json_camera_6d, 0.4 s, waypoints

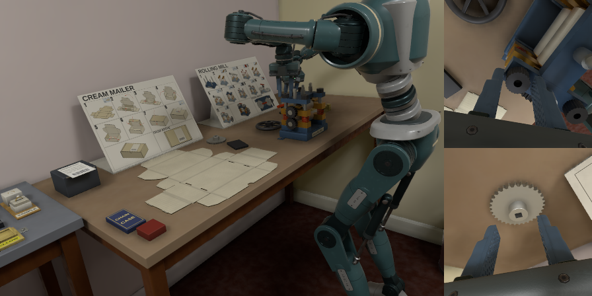R 373 -304 1893, -2 72 69, -96 18 -21, 46. L 251 -216 1373, 10 93 35, 91 5 -41, 33. Base. Camera 471, -10 -93 -34
{"right": {"position": [0.373, -0.304, 1.893], "rotation": [0.283, 0.667, -0.689, -0.959, 0.185, -0.214], "gripper": 0.046}, "left": {"position": [0.251, -0.216, 1.373], "rotation": [0.397, -0.363, 0.843, 0.912, 0.053, -0.406], "gripper": 0.033}, "base": [0.000, 0.000, 0.000]}

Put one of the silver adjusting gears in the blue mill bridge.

{"right": {"position": [0.371, -0.266, 1.929], "rotation": [0.275, 0.668, -0.691, -0.961, 0.182, -0.206], "gripper": 0.046}, "left": {"position": [0.251, -0.216, 1.373], "rotation": [0.396, -0.363, 0.844, 0.913, 0.053, -0.405], "gripper": 0.033}, "base": [0.000, 0.000, 0.000]}
